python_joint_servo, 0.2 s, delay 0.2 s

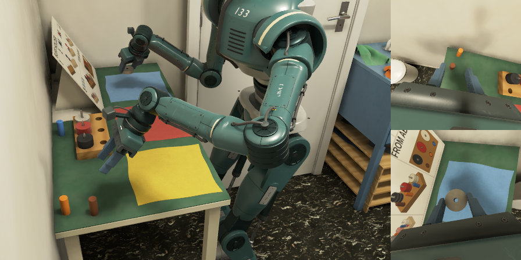R joints 0 9 20 122 -17 -100 -139, 366 -461 889, 23 -52 -82, -91 -40 0, 51. L joints 64 54 -78 114 -143 68 66, 535 222 953, 64 -2 -77, -1 -100 1, 47. Torso joints 438. Base. Camera 572 1035 1583, -27 -79 -55, -95 30 4
right.servo_j([-0.001, 0.156, 0.351, 2.121, -0.291, -1.741, -2.423])
right.gripper.move(0.051)
left.servo_j([1.123, 0.951, -1.365, 1.991, -2.490, 1.180, 1.156])
left.gripper.move(0.047)
torso.move(0.438)
base.move(0.000, 0.000, 0.000)

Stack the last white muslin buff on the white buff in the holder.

right.servo_j([0.021, 0.091, 0.167, 2.170, -0.377, -1.782, -2.421])
right.gripper.move(0.048)
left.servo_j([1.123, 0.951, -1.365, 1.991, -2.490, 1.178, 1.156])
